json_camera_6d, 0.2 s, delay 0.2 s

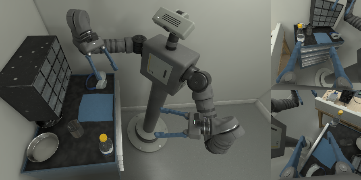R -137 -86 661, 42 85 32, -69 53 -49, 84. L 111 142 604, -90 1 44, 28 -75 59, 109. Camera 799, 5 -64 -77
{"right": {"position": [-0.137, -0.086, 0.661], "rotation": [0.588, 0.012, -0.808, -0.690, 0.528, -0.494], "gripper": 0.084}, "left": {"position": [0.111, 0.142, 0.604], "rotation": [-0.334, -0.658, -0.675, 0.282, -0.753, 0.595], "gripper": 0.109}}

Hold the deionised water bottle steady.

{"right": {"position": [-0.126, -0.012, 0.609], "rotation": [0.572, 0.344, -0.745, -0.790, 0.476, -0.387], "gripper": 0.075}, "left": {"position": [0.038, 0.202, 0.619], "rotation": [-0.402, -0.635, -0.660, 0.180, -0.762, 0.622], "gripper": 0.104}}
